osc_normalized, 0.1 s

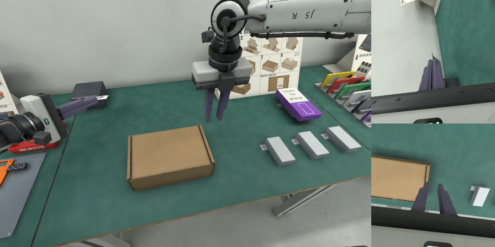R 481 -138 168, 0 0 -100, 7 -100 0, 25. L 620 244 155, 78 -56 -27, -34 -2 -94, 0. Base. Camera 148 -11 519, 67 -9 -74, -13 -99 0

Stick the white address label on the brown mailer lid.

[0.000, 0.000, 0.000, 0.000, 0.000, 0.000, 0.61, -0.072, -0.085, -0.001, 0.000, -0.017, -0.002, 1.00, 0.000, 0.000, 0.000]
